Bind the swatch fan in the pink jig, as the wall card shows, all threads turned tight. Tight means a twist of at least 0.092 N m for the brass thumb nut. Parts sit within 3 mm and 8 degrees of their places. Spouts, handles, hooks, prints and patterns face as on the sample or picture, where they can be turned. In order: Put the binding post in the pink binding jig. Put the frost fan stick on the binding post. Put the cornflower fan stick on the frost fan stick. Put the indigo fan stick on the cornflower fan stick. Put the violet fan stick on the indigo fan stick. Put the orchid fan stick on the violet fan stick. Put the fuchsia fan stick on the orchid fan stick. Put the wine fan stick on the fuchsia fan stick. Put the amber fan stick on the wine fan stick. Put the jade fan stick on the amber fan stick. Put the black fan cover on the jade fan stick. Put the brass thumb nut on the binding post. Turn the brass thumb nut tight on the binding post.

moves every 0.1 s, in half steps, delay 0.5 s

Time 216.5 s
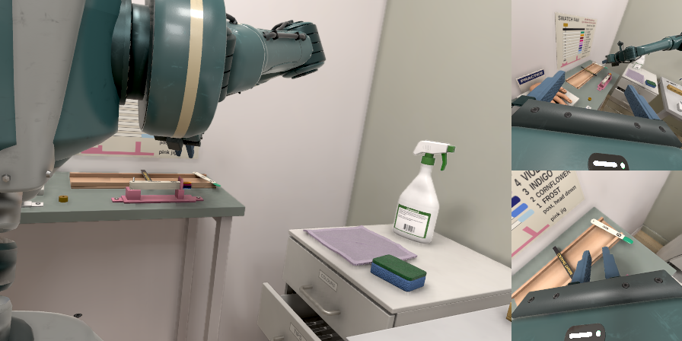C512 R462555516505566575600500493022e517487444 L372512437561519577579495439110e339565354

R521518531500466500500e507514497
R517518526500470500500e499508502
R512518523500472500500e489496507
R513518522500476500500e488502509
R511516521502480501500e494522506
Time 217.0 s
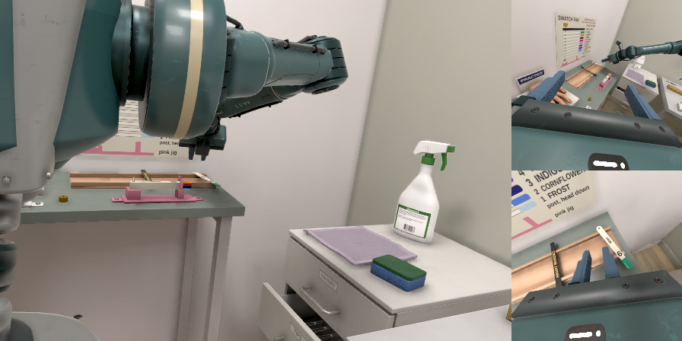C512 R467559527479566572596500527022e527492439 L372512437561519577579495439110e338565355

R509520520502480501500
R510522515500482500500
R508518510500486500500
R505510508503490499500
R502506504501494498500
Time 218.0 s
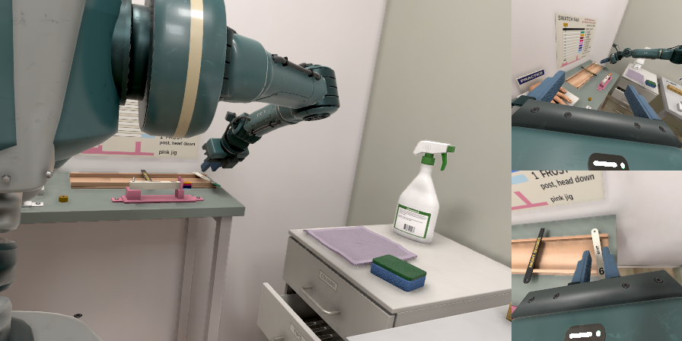C512 R474568537454565560580500561022e526504440 L372512437561519577579495439110e339565354

hold
R488504516
R475510534
R467518543499502502500
R469524540
R479524527
R492522514
R499512506
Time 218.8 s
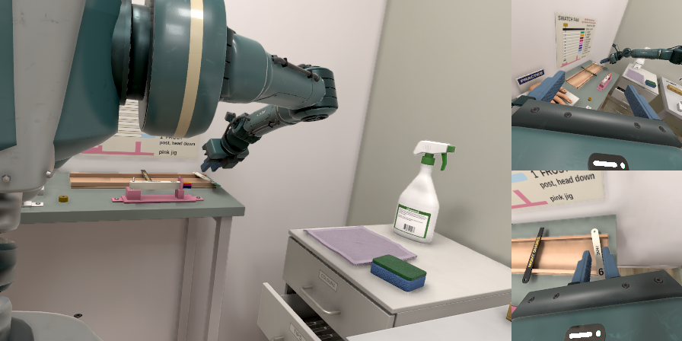C512 R473568538454566560579500561022e525505440 L372512437561519577579495439110e339565355

R499504502
hold
R501500498500500500488
hold
hold
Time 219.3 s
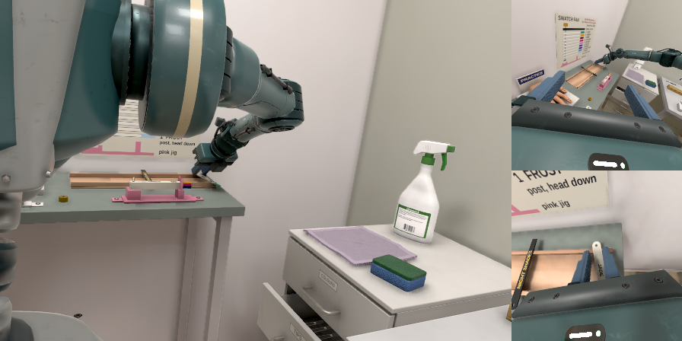C512 R467574547454566560580500560022e513512446 L372512437561519577579495439110e339565355

hold
hold
R500500500500500500494
hold
hold
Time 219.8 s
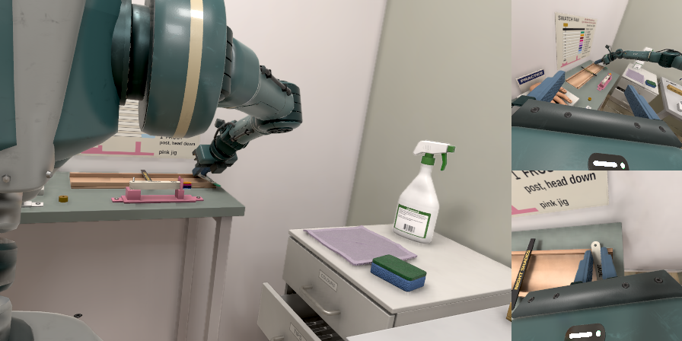C512 R467574547454566560580500560015e512513446 L372512437561519577579495439110e339565355

R497474493500490500500
R491446483500480500500
R486434468502472501500
R480442455502466501500
R477456449500462500500
R475466445500460500500
R475478441500460500500
R476486439500462500500
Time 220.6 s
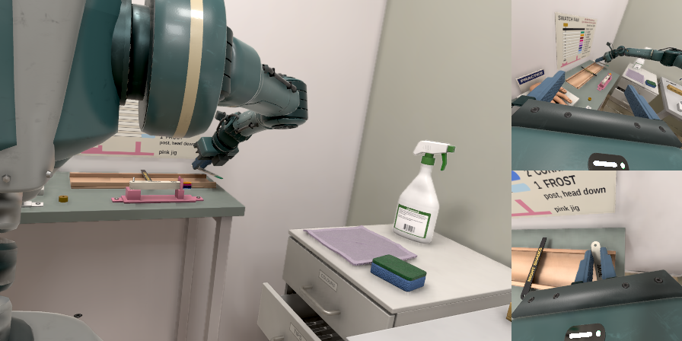C512 R465567544449566556574500568015e515510445 L372512437561519577579495439110e339565355

R473490440499462502500
R473494440499462502500
R473498437500462500500
R474500435500462500500
R474502435500462500500
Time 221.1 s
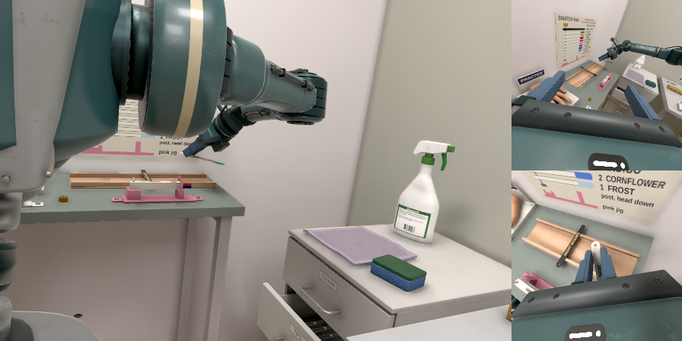C512 R460558530433566535546500589015e522507442 L372512437561519577579495439110e339565354

R474504438500462500500
R474506438499462502500
R475510436499460502500
R474514438500462500500
R474516438500462500500
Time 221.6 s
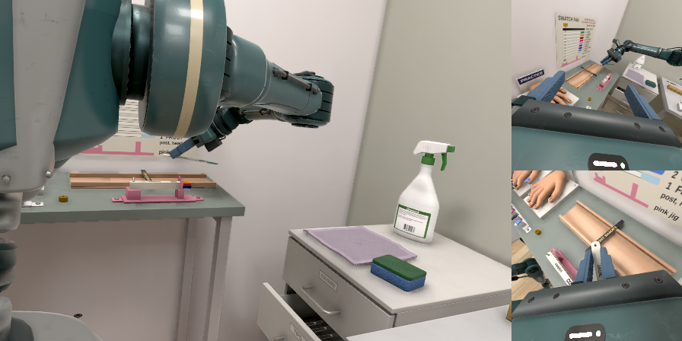C512 R453556513425565509512500599015e525508440 L372512437561519577579495439110e339565355

R477520442500464500500
R480522448500468500500
R486518466500478500500
R492512481500488500500e492498505
hold
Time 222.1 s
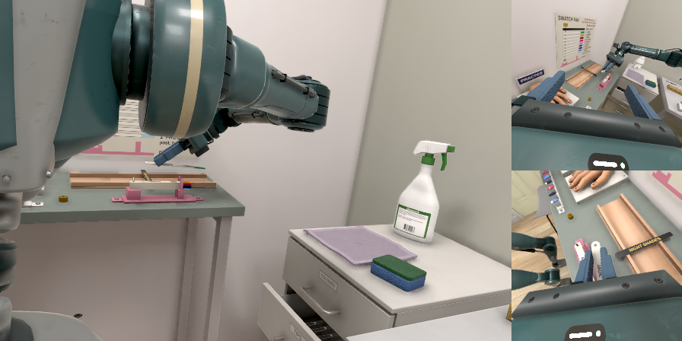C512 R446559495426565482477500597015e524510441 L372512437561519577579495439110e339565355

hold
R500500500
hold
hold
hold
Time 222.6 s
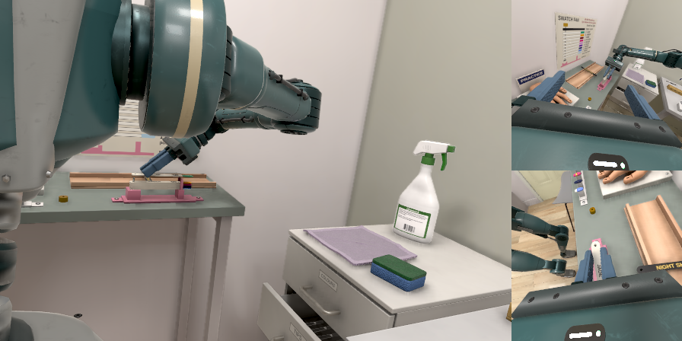C512 R442564485432565467457500590015e520512442 L372512437561519577579495439110e339565355

hold
R498502499502500497500
R498504496505500491500
R498506496505500491500
R498508499
R500510500499500497500
R500512500
R500510500500500500500
hold
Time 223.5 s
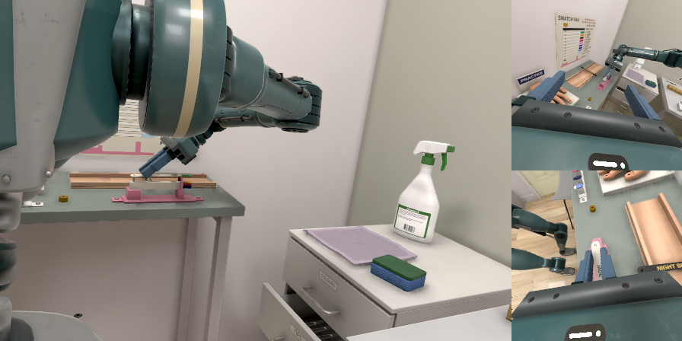C512 R442564485434568469457500590015e521511442 L372512437561519577579495439110e339565354

hold
R500500500500500500510
R500500500500500500507
hold
hold
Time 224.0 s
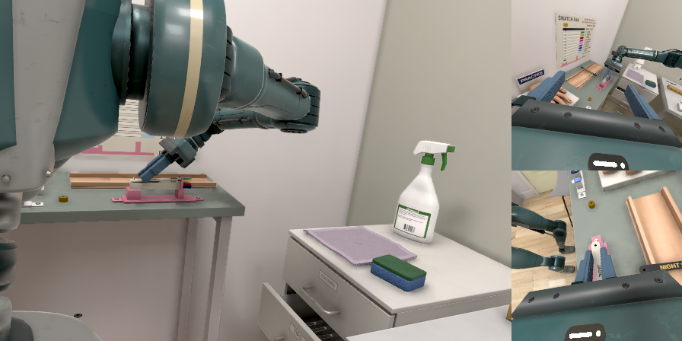C512 R442567485435569469457500590015e520511442 L372512437561519577579495439110e339565354

R500498500
R500478504500508500500
R499452509500518500500
R499448513501526498500
R498460515501532498500
R499472518500536500500
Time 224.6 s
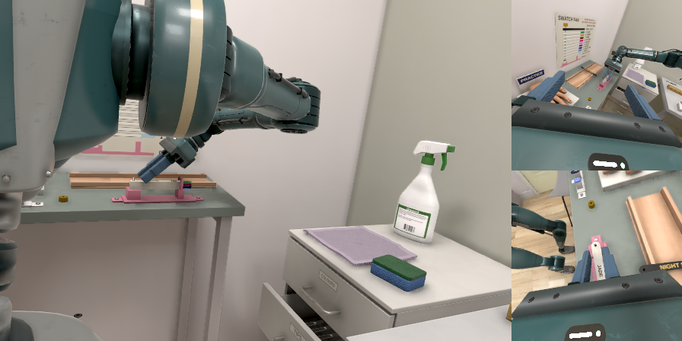C512 R442567485435569469457500590022e520511442 L372512437561519577579495439110e339565354

R499482521498538499500
R499488521498538499500
R498492520500536500500
R499498521501536498500
R498502522499536497500
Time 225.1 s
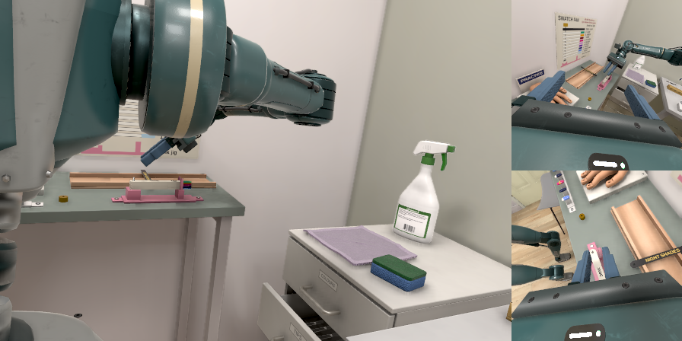C512 R441556488430570484477499597022e526507440 L372512437561519577579495439110e339565354

R498502522499538497500
R499504521499538497500e508480495
R499504521500536500500
R501506522500536500500
R501508522498538499500
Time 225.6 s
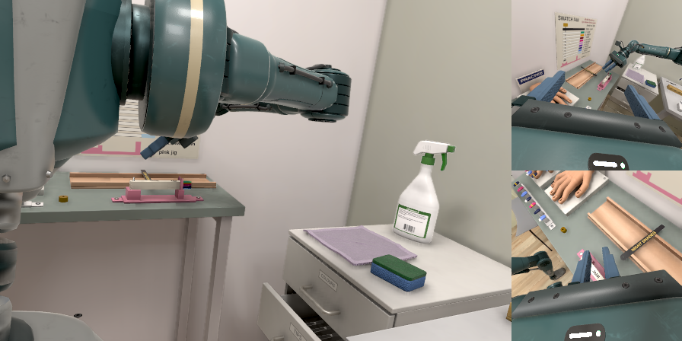C512 R441554494430571508511500599022e531504436 L372512437561519577579495439110e339565354

R499508521498538499500
R499510521498538499500
R501512522498538499500
R501516522499538497500
R501518522499538497500
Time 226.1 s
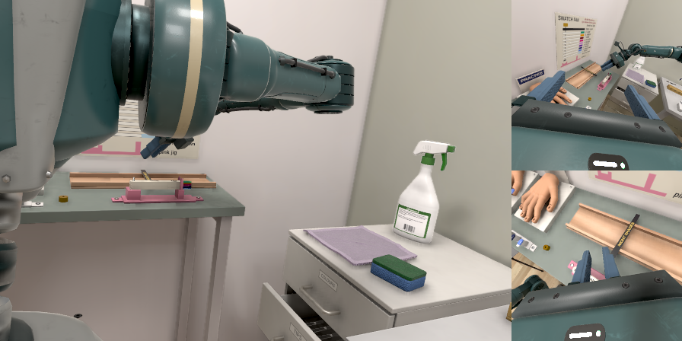C512 R441555499437571531544500590022e532501435 L372512437561519577579495439110e339565355

R502520520500538500500
R502524520500538500500
R500530519500536500500e470518519
R500534519500534500500e467518520
R502530513500526500500e476518513
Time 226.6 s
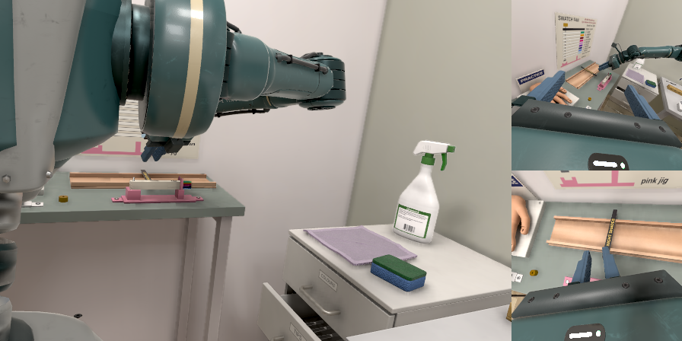C512 R440559505452573549572500570022e529499438 L372512437561519577579495439110e339565355

R502522508500516500500e483514509
hold
R500504500
hold
hold
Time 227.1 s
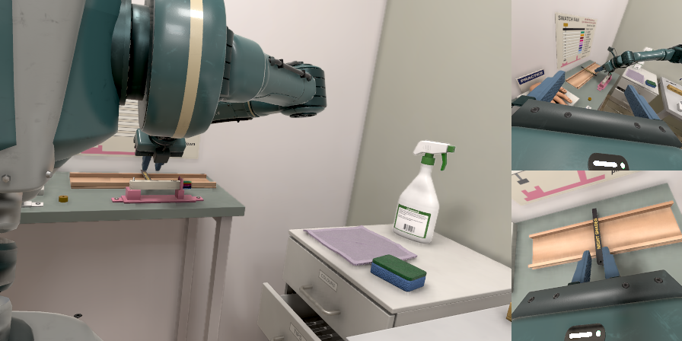C512 R441566510470573562590500543022e522504443 L372512437561519577579495439110e339565354

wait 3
R497516505
R493530508499498502500
R495532504
R499522502
hold
R500504500
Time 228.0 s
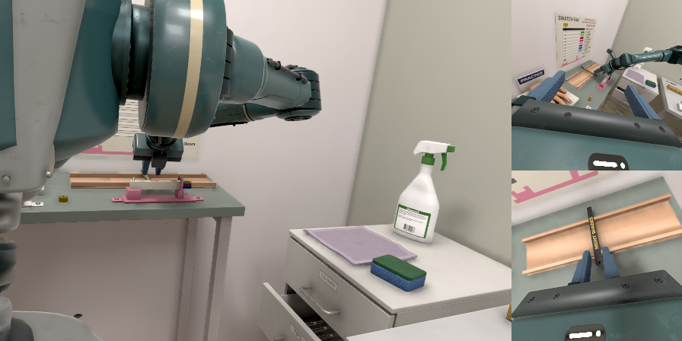C512 R441568510473573563592500539022e520506444 L372512437561519577579495439110e339565355

hold
R500500500499500497488
hold
R500500500500500500500
hold
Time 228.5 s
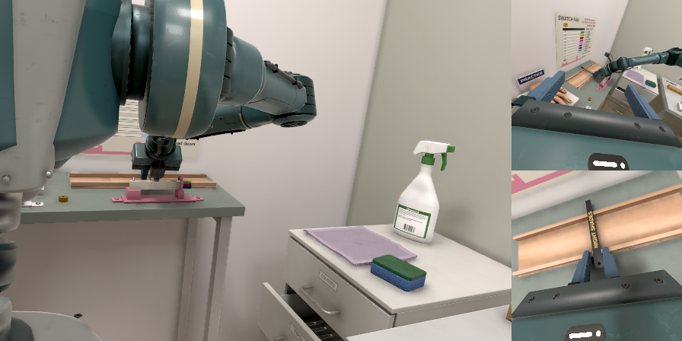C512 R440574511472573563592501540022e518509444 L372512437561519577579495439110e339565355

hold
R500500500500500500493
hold
hold
R502474497500510500500
